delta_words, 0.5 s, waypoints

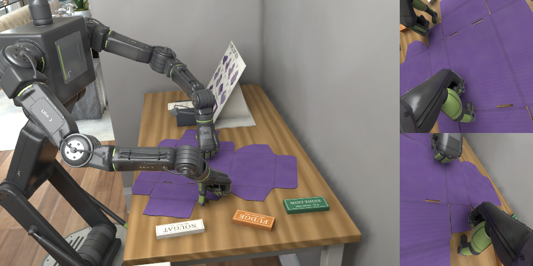R -2 705 938, -1 100 -1, 72 1 69, 9, tips 16 18 107, 20 40 65, 6 44 74, -10 40 66, -22 39 60. L -32 701 1204, -6 88 46, -14 -47 87, 8, tips 16 -18 107, 21 -42 63, 6 -41 71, -10 -40 66, -22 -39 60. Base. Camera 701, -3 45 89, 100 6 0

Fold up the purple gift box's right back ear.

R right 4 up 14 away 16 tipaway 3 tipright 1 open 1i500502498m500500500r500500500l501500499 L left 1 down 12 away 3 tipaway 1 tipleft 1 open 1t500500500i500500501m500498503r500500500l500500500 B500500500
